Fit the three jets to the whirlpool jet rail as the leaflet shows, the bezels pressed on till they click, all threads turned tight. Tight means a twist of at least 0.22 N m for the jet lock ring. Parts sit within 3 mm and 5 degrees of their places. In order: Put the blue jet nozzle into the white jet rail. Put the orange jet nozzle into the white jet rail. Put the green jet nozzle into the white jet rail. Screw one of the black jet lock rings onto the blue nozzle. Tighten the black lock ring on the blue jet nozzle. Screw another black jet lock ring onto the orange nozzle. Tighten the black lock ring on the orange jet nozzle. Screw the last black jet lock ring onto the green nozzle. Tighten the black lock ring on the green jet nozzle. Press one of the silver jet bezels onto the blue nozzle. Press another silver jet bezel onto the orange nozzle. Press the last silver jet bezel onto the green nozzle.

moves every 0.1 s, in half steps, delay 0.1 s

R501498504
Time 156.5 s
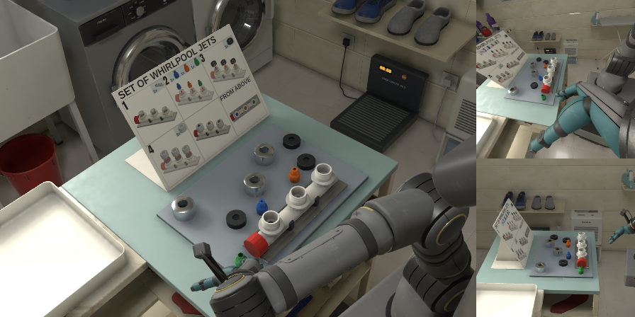C544 R479680364438568539574533559081t513490603i518589604m503590605e556648368

R501494504
R501480504e500482500
R500462502e500464500
R500448502e500448500
R502448502e500444500
R501460504e500456500
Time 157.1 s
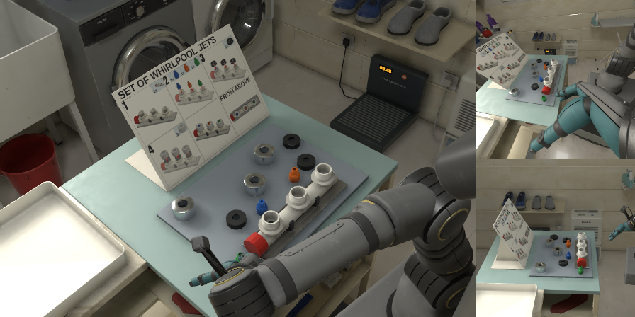C544 R479674364438568539574533559081t513490603i518589604m503590605e556641368

hold
R501490504
hold
hold
B499497504
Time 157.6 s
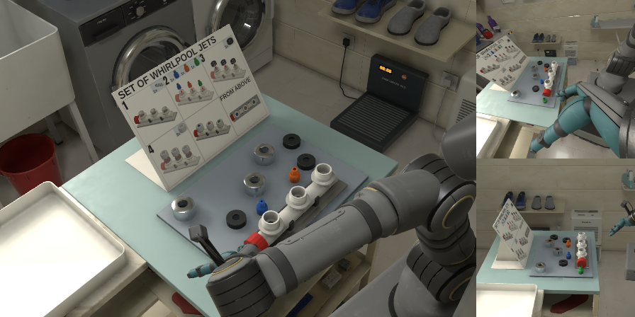C544 R479670364438568539574533559081t513490603i518589604m503590605e556638368

B495488518
B490476536
B486466549
B486464552
B488470544
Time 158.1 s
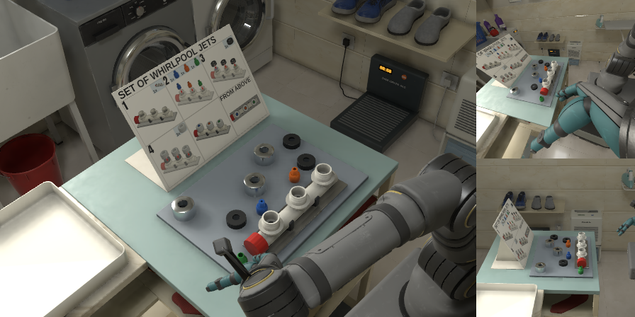C544 R491670356434568532567533566081t513490603i518589604m503590605e569638369

B493483527
hold
hold
hold
hold
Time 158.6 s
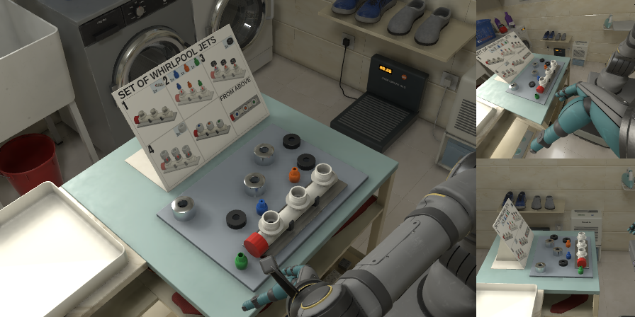C544 R498670351432568528563533571081t513490603i518589604m503590605e573638369

hold
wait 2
Rm500499500
Ri498500500m500484499
Ri496500500m500463488
Ri496500500m501453468
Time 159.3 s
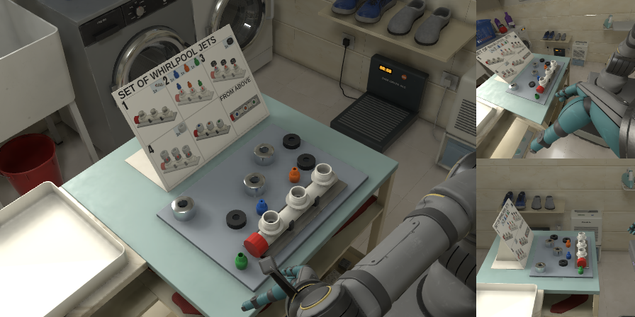C544 R498670351432568528563533570081t513490603i517589604m503579605e573638369

Ri497500500m502465463
Rm501485473
hold
Rm500499494
hold
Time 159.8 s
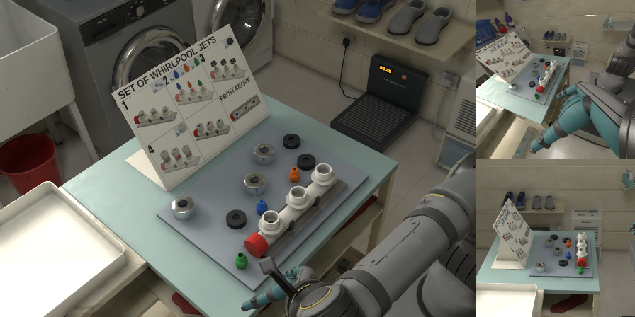C544 R498670351432568528563533570061t513490603i513589604m505537566e573638369

R502506522504494497500t500506501i500495501
R503520548511482494500t500511501i500489501
R503536585519468491500t500512501i500488501
R504548611524458488500t500512500i500487500
R505556627528450487500t500512500i500487500
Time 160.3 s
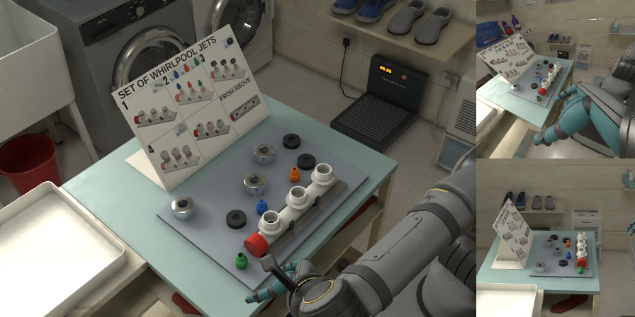C544 R498672357432569526558528576046t513499605i513578605m505536563e577636372

R506562635532448484500t500508500i500493500
R507564639532446484500t501514499i501488499m500500498
R507564639530446486500t500501500i500498500m500500499
R507564639523446490500t500499500i500499500
R507564641513446494500t501516497i501484497m500500499
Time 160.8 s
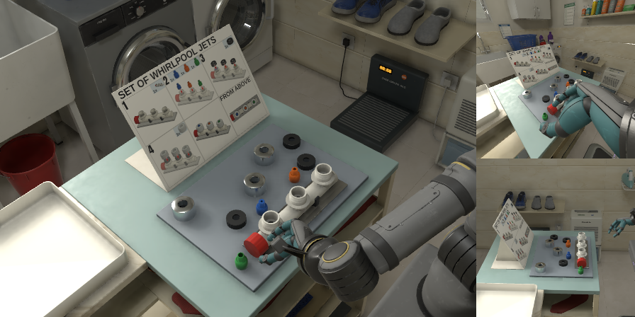C544 R499684382431571516529506596022t513515604i514563605m505536562e593634383

R507566641506446497500t499501500i499501500m500500501
R507566641502446500500e573518532
R507566639500446500500t499493501i499509501
R505564637500446500500
R505558627500450500500
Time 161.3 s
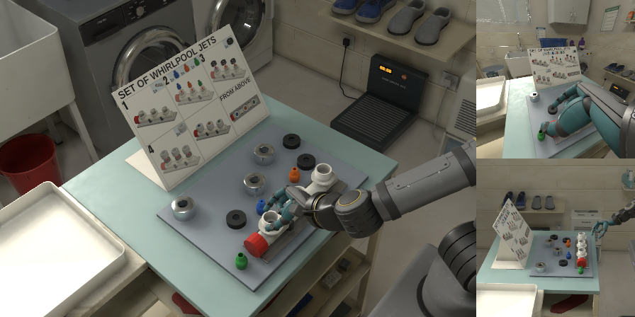C544 R500699412431572492489500599023t512515604i513564605m505536562e609637390

R506550613500456500500e476496514
R508542598500462500500e480502546
R507538592500466500500e493516587
R505542593500466500500
R504548599500464500500
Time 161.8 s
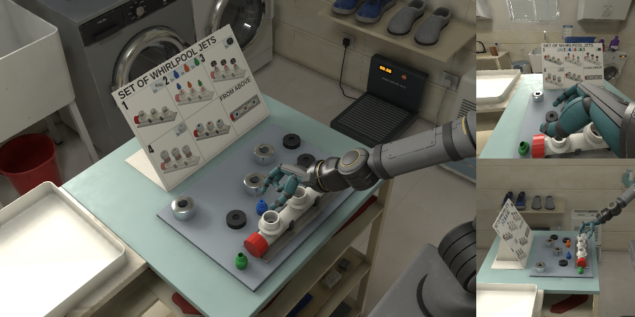C544 R501707430435572474463500593024t512514605i513564605m505536563e607637395

R504558611500460498500
R504566623500454498500
R504576625502454498500
R505586617502456498500
R504592591502466498500
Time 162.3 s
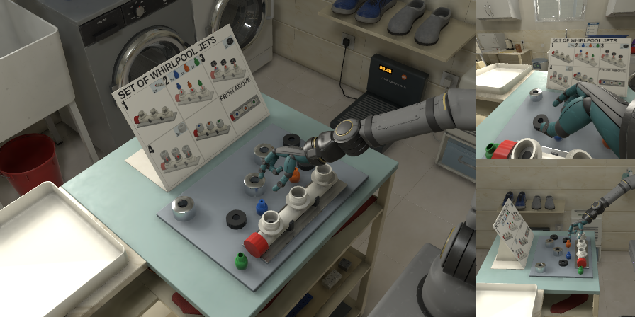C544 R501719453446571455435499576024t512514605i513564605m505536563e606652426

R504586558
R503566528500490498500
R502540512
hold
hold
